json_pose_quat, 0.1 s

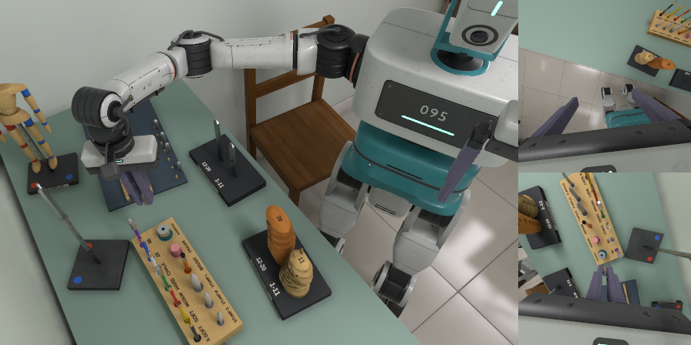R 488 -458 185, -2 6 -100, 56 -82 -6, 10. L 350 128 417, 0 0 -100, 0 -100 0, 128. Base. Camera 761 -12 884, -52 -31 -80, -51 86 0
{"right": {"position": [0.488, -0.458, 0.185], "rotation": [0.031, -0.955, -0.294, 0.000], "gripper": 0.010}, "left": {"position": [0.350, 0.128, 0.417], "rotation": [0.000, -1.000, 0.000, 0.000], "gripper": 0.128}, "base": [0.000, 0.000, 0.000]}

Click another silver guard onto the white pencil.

{"right": {"position": [0.527, -0.424, 0.189], "rotation": [0.018, -0.964, -0.266, 0.001], "gripper": 0.000}, "left": {"position": [0.349, 0.128, 0.417], "rotation": [-0.001, -1.000, 0.000, 0.001]}}
